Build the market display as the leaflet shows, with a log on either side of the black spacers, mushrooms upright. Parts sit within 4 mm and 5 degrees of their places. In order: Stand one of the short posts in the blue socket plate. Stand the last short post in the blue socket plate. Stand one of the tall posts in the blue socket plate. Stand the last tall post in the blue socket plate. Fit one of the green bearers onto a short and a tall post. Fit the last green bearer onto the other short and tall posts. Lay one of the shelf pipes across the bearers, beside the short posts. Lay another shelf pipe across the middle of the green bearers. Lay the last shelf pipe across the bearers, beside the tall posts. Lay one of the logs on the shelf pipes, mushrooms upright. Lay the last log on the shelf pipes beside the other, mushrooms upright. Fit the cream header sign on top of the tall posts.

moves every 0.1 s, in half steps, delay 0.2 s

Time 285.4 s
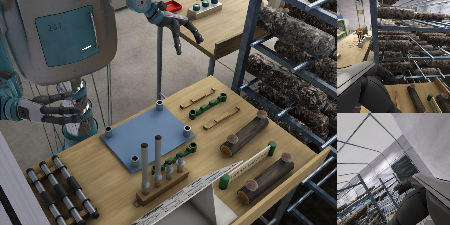C545 R440663419591508541541473413096t515488623i521606624m504606625e367703480 L523668497548573451436491424096t515512623i521394624m504394625e528602545

hold
R500494500e481494493 L500494500e505506503
R500478500e451478481 L500480500e511510508
R498464502e433460476 L500464500e514506510
R498460500e435450476 L500460502e512498510
R500470500e444454478 L500468500e505490505
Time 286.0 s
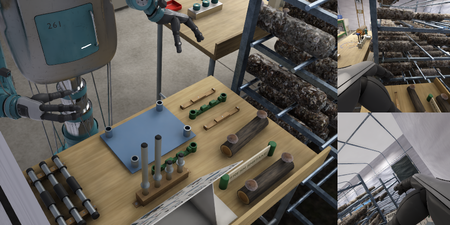C545 R440660419591509541541473413096t515488623i521606624m504606625e362701478 L523665497548573451436491424096t515512623i521394624m504394625e529603546

R502486500e452470479 L500484500
Re472488486
hold
L500500500
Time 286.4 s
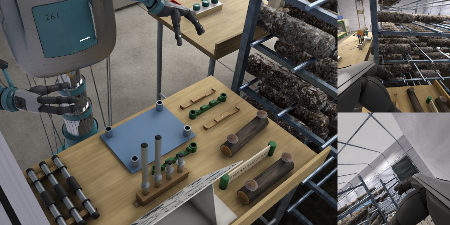C545 R440655419591509541541473413096t515488623i521606624m504606625e349692473 L523659497548573451436491424096t515512623i521394624m504394625e530602547

R500498500
hold
B502507504
B505520513
B507535522
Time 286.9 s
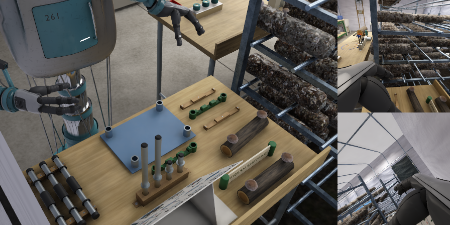C545 R441655419591508541541473413096t515488623i521606624m504606625e350692472 L523659498548573451436491424096t515512623i521394624m504394625e531602548

B509546528
B510550530
B510545527
B508534521
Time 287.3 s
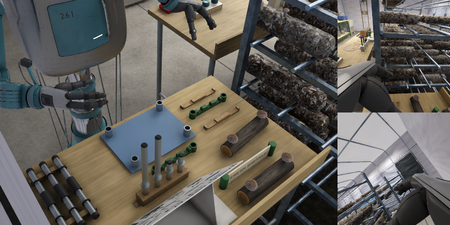C545 R460655426588508546546473416096t515488623i521606624m504606625e366692474 L538659509551573454440491420096t515512623i521394624m504394625e542602559

B504519512
hold
hold
hold
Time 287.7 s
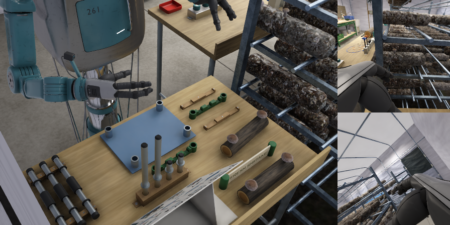C545 R484655436585509552552473419096t515488623i521606624m504606625e386692477 L556659524553573457445491417096t515512623i521394624m504394625e556602574

hold
hold
hold
hold
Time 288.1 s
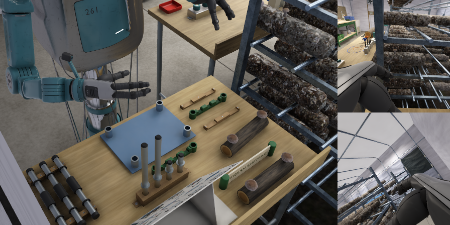C545 R482655435585509551552473419096t515488623i521606624m504606625e385692477 L554659523553573457445491417096t515512623i521394624m504394625e555602574

hold
R500500500
hold
R500500500
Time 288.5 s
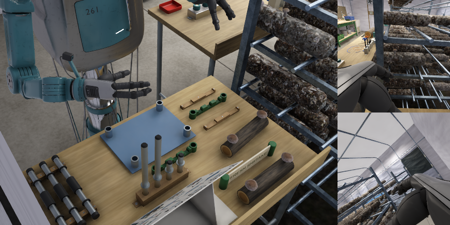C545 R482655435585508551552473419096t515488623i521606624m504606625e385692477 L554659523553573457445491417096t515512623i521394624m504394625e555602574

hold
Li501500500m501500500
Li502500500
Li502500500m502500500
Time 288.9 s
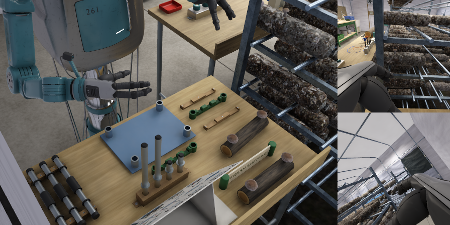C545 R482655435585509551552473419096t515488623i521606624m504606625e385692477 L554659523553573457445491417096t515512623i522395624m505394625e555602574

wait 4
L496506486496490503500t500498501i500506501m500503500e494494475
L489514471491480505500t500492501i500511501m500508500e489482453
L485522454487466508500t500488501i501514500m500512500e478474426
L481526440483456511500t500487501i501512500m500512500e473478415
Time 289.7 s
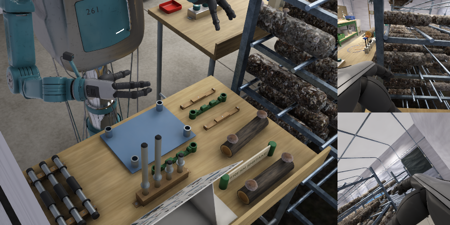C545 R482655436585509551552473419096t515488623i521606624m504606625e385692477 L554660523554573458448490415096t515512623i523396625m506395625e555602572

L478530435480450513500i500512500m500512500e468490414
L478532437478448514500i500513500m500512500e475506429
L478530439478448514500t500497498i500511500m500512500
L477530443478450516500t500493499i500505500m500511500
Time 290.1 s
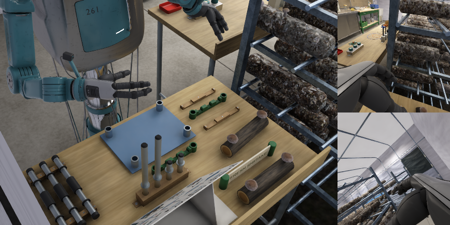C545 R482655435585509551552473419096t515488623i521606624m504606625e385692477 L550665511560573467476477406070t515497626i524414625m506409625e549598555

L478528447476450516500t500490500i500503500m500505500
L478528451476448514500t500489500m500504500
L479526455478448514500t500494500i500505500m500504499
L479526457478448514500t499500500i500501500m500502500
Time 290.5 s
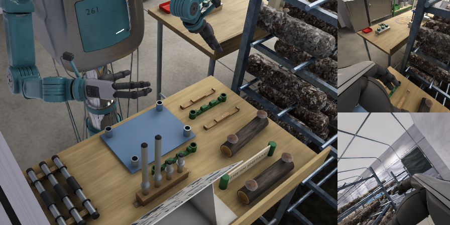C545 R482655435585509551552473419096t515488623i521606624m504606625e385692477 L546671499563575478516461409052t515490624i524424625m506423625e546603544

L480524461478448514500t500497500i500499500
L480524465478448514500t501490498i499503499m500504499e496520488
L481524467478450514500t500498500i500499500m500499500
L483524466478450514500t500501500
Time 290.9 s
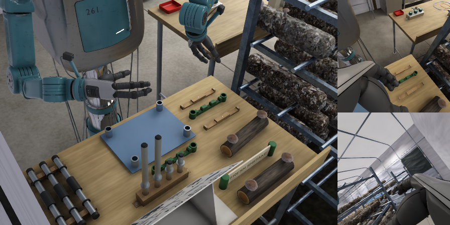C545 R482655435585509551552473419096t515488623i521606624m504606625e385692477 L541677491562578491552451430044t515485625i524426625m506425625e544610538

L483526468478448514500
L483526468478448514500
L483526468478448514500
L483526468476448514500
